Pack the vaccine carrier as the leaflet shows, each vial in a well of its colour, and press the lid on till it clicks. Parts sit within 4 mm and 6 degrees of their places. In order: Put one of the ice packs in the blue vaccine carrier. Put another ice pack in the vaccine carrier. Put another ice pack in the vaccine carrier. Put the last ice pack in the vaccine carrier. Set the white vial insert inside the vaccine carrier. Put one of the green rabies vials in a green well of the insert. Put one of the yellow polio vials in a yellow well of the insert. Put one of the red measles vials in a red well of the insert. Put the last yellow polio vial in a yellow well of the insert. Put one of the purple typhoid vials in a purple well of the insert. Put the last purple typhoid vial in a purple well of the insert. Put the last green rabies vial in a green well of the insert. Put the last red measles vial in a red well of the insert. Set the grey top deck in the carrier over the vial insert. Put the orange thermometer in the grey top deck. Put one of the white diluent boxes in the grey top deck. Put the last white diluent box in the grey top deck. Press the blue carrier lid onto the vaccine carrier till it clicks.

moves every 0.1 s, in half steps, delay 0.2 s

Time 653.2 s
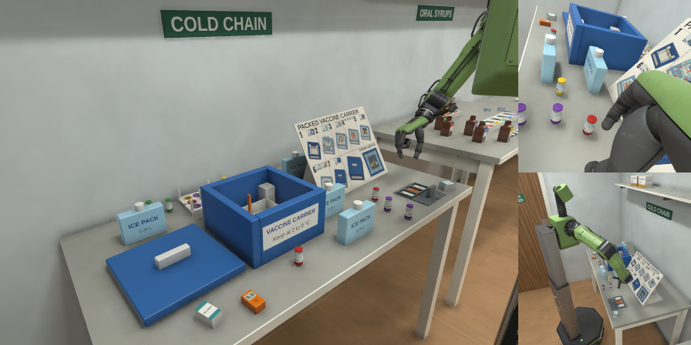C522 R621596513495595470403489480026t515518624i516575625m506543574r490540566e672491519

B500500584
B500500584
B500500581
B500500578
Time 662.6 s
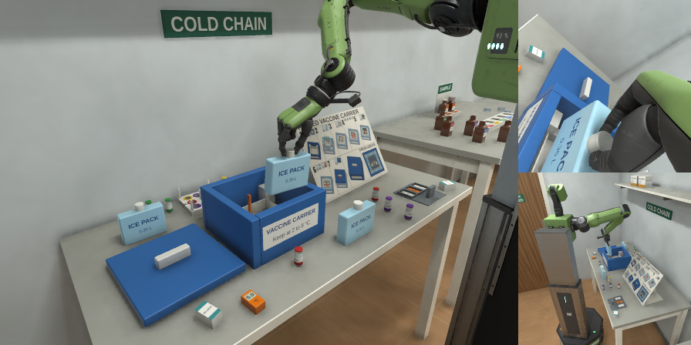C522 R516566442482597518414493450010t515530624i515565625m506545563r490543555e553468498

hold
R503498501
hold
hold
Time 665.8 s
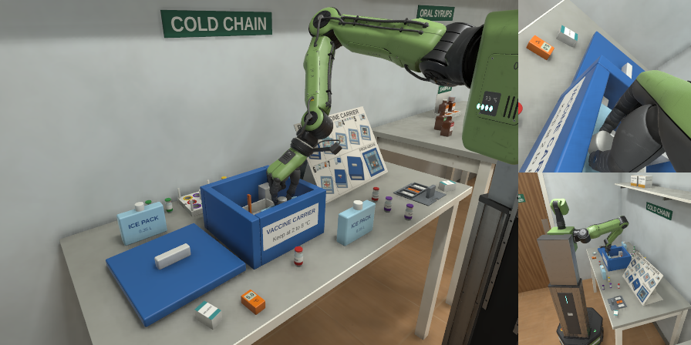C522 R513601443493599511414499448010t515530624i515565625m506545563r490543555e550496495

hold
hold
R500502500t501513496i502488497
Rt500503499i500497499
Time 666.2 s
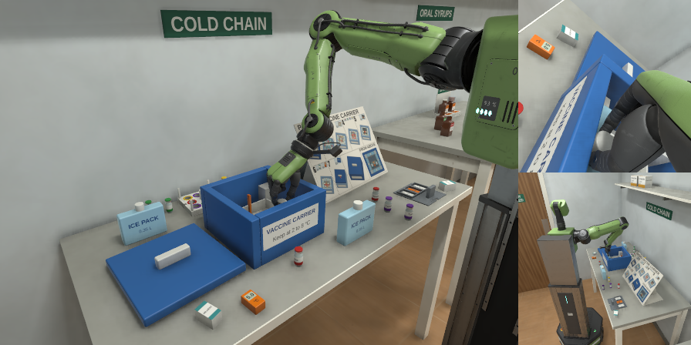C522 R513601443492599511414499448010t515530624i515565625m506545563r490543555e550496495

Rt500499500i500501500
R501502497500500500500t500498500i500502500
Rt500497500i500503500
Rt500494500i500505500m500500501r500499501
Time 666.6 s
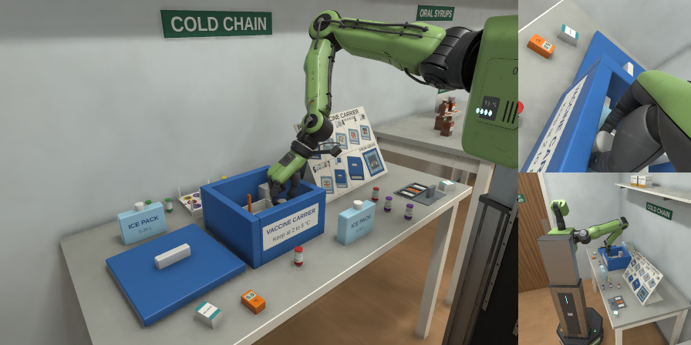C522 R513601443493599511414500448012t515528625i515566625m506545563r490543555e550496495

Rt501494500i500505500m500499505r500499505
Rt501494500i500502500m500498507r500497506
Rm500499507r500498507
Rm500500506r500499505
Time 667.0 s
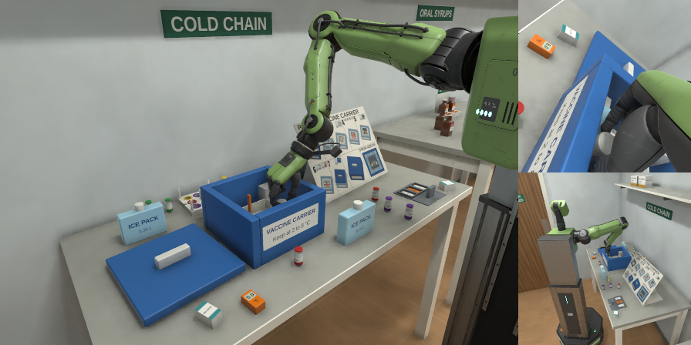C522 R513601442493599511414500448019t514523624i515571625m506544566r490542558e550496495

Rt501499500m500500502r500500504
R500492500m500500502e500490500
R500478500t501500500i500499500m500501502e500476500
R500462500t500506499i501494499m500501501e501464502
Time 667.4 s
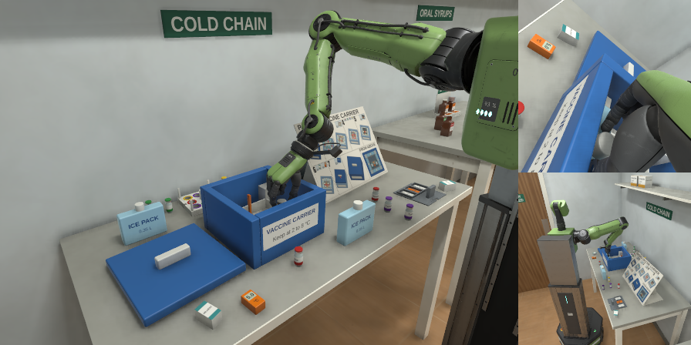C522 R513601442493599511414500448021t515521624i515571625m506543572r490540565e550495495

R501450502t500511498i501490498m500500497r500500497e504458505
R501442502t499501500i499501500m500500501r500500501e507456506
R501444502i499505501r500500501e503454503
R501448502e500454500
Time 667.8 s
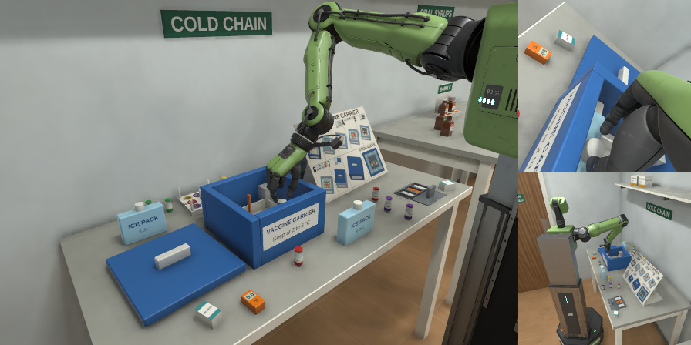C522 R513593442492599511414499448011t516528623i516564624m507543572r490540564e550487496

R501452502e500454500
R501450502i500501500e500454500
R501448502e500454500
R501450502e500454500
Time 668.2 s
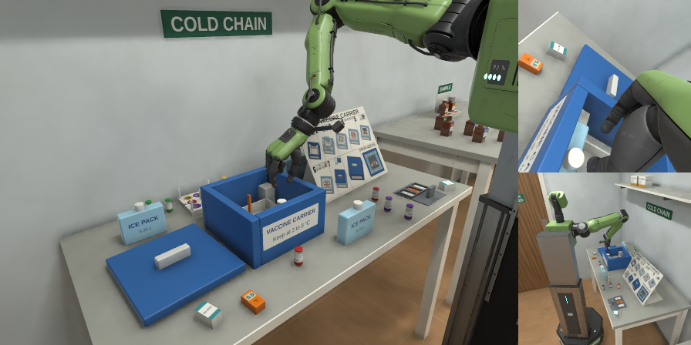C522 R513583442492599511414499448019t515523624i515570625m507543575r490540566e550477496

R502460504e497454497
R502474504e496466495
hold
hold
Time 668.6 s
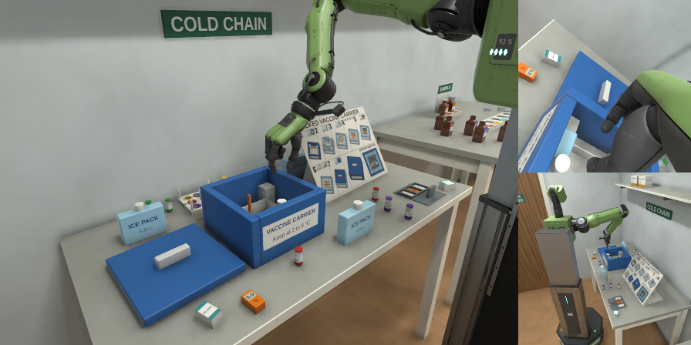C522 R513574443493599511414500448019t515523624i515571625m507544575r490540566e550468495

hold
R499500498
hold
R506502499t500495500i500504500
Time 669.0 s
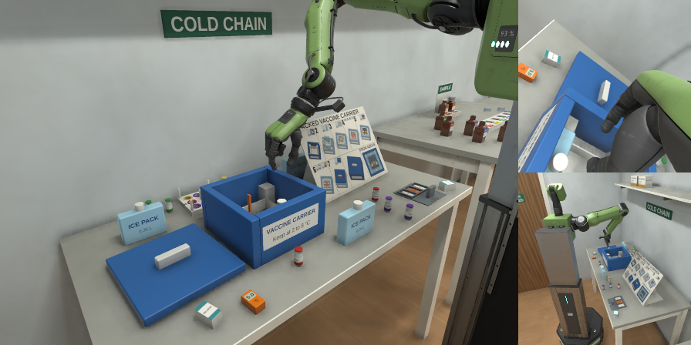C522 R513573443493599511414500448019t515523624i515571625m507544575r490540566e550468495

R518508501497500499500
R538518502496502495500
R566532505494502492500
R592546509493502490500
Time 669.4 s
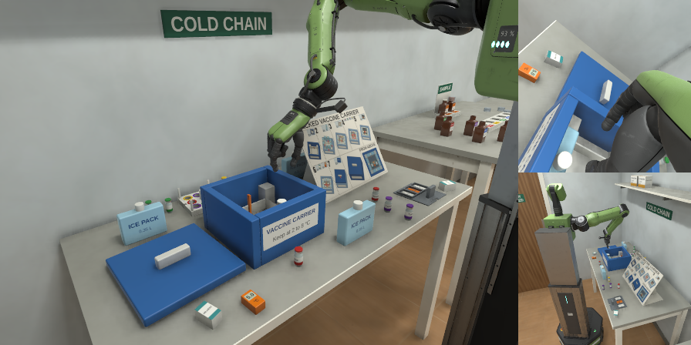C522 R517575443494599510414500449025t515519624i515575625m507544575r490540566e553471498

R608554511495500489500
R618556513498498490500
R624554512504496489500
R621548511508494488500
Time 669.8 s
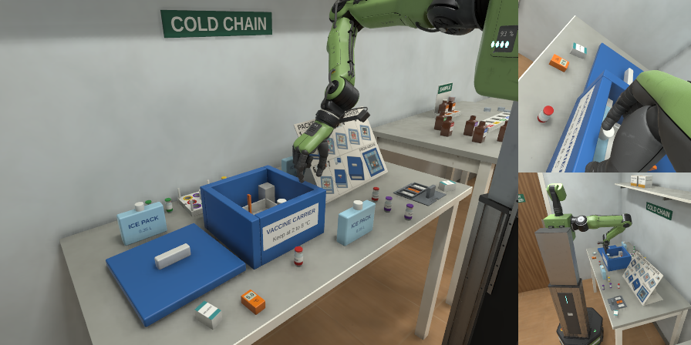C522 R538586445502600506414505449026t515518624i515575625m507544575r490540566e574490511

R611542514510492489500
R593534513508492490500
R567522512507492492500
R538512507506494495500
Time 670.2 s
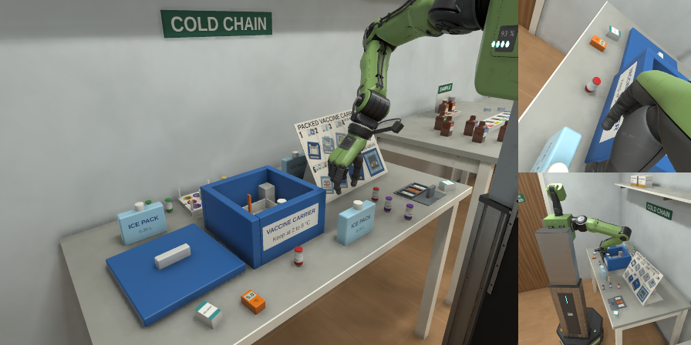C522 R559594448508599512417513446026t515518624i515575625m507544575r490540566e594501514

R514504502
R504500500
hold
hold
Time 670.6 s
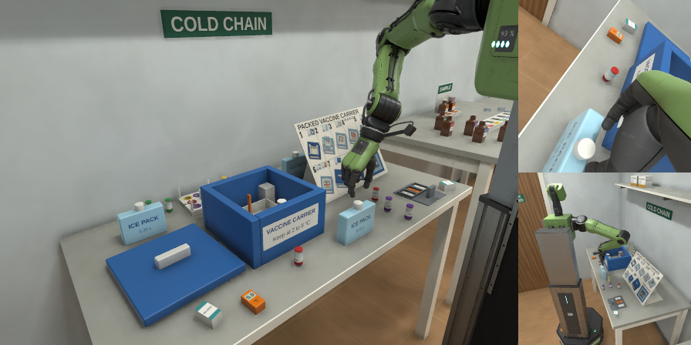C522 R567596449510598515419517444026t515518624i515575625m507544575r490540566e604504514

R496510500495500502500
R492520501491500504500
R497530503486494504500
R505534502485490505500
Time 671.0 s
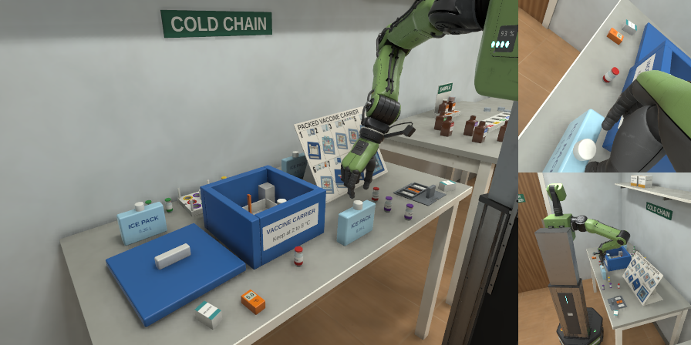C522 R566597449509599513419515443026t515518624i515575625m507544575r490540566e604504514

R506534504486492508500
R505530502489498509500t500505500i500496500
R503524501492502510500i500495500
R502518499495504509500t500505500i500495500
